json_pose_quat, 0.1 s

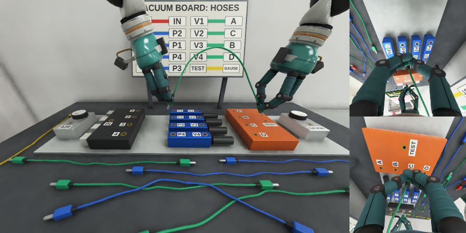R 523 -249 111, 4 24 -97, -99 -15 -8, 0, tips 0 -9 144, 12 -2 143, -12 13 147. L 524 21 131, 12 -34 -93, 99 -6 15, 0, tips 0 9 144, 12 2 143, -12 -13 146. Base. Head 0 29. Camera 199 0 247, 88 0 -48, 0 -100 0
{"right": {"position": [0.523, -0.249, 0.111], "rotation": [0.105, -0.754, 0.645, 0.064], "gripper": 0.000, "thumb": [0.000, -0.009, 0.144], "index": [0.012, -0.002, 0.143], "middle": [-0.012, 0.013, 0.147]}, "left": {"position": [0.524, 0.021, 0.131], "rotation": [0.167, 0.726, 0.663, -0.071], "gripper": 0.000, "thumb": [0.000, 0.009, 0.144], "index": [0.012, 0.002, 0.143], "middle": [-0.012, -0.013, 0.146]}, "base": [0.000, 0.000, 0.000], "head": [0.001, 0.500]}

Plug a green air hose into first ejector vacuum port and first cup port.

{"right": {"position": [0.547, -0.251, 0.121], "rotation": [0.176, -0.726, 0.659, 0.086], "thumb": [0.000, 0.001, 0.139], "index": [0.012, -0.004, 0.142], "middle": [-0.012, -0.004, 0.140]}, "left": {"position": [0.546, -0.001, 0.135], "rotation": [0.222, 0.685, 0.689, -0.081], "thumb": [0.000, 0.000, 0.140], "index": [0.012, 0.005, 0.142], "middle": [-0.012, 0.003, 0.139]}}
